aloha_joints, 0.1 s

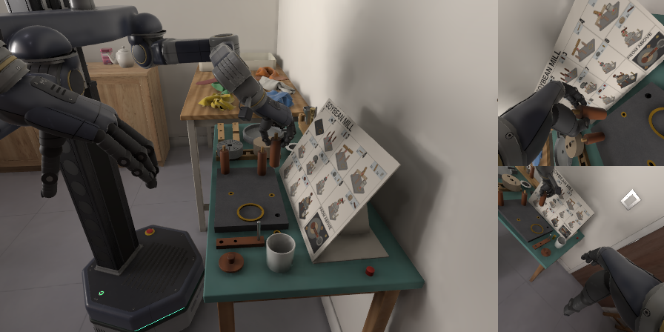R joints 75 90 -42 61 94 -107 -44, 440 -510 1094, 0 0 -100, 82 58 0, 96, tips 15 -12 123, 21 106 124, 4 106 125, -13 107 122, -28 104 102. L joints -13 94 -92 51 55 -100 72, 584 -37 942, -10 30 -95, -95 -30 0, 23, tips 15 -28 124, 24 -66 124, 6 -66 125, -10 -43 56, -22 -42 51. Torso joints 499. Base. Camera 707 -766 1301, -23 83 -51, 97 26 -1
[-0.228, 1.645, -1.609, 0.895, 0.955, -1.747, 1.250, 0.24, 0.015, -0.028, 0.124, 0.024, -0.066, 0.124, 0.006, -0.066, 0.125, -0.010, -0.043, 0.056, -0.022, -0.042, 0.051, 1.314, 1.567, -0.735, 1.057, 1.645, -1.861, -0.774, 1.00, 0.015, -0.012, 0.123, 0.021, 0.106, 0.124, 0.004, 0.106, 0.125, -0.013, 0.107, 0.122, -0.028, 0.104, 0.102, 0.499, 0.000, 0.000, 0.000]

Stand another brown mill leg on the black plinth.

[-0.252, 1.569, -1.644, 0.876, 0.932, -1.695, 1.320, 0.09, 0.016, -0.042, 0.120, 0.023, -0.059, 0.122, 0.005, -0.059, 0.122, -0.011, -0.042, 0.056, -0.021, -0.042, 0.051, 1.315, 1.566, -0.735, 1.058, 1.645, -1.861, -0.774, 1.00, 0.015, -0.012, 0.123, 0.021, 0.106, 0.124, 0.004, 0.106, 0.125, -0.013, 0.107, 0.122, -0.028, 0.104, 0.102, 0.499, 0.000, 0.000, 0.000]
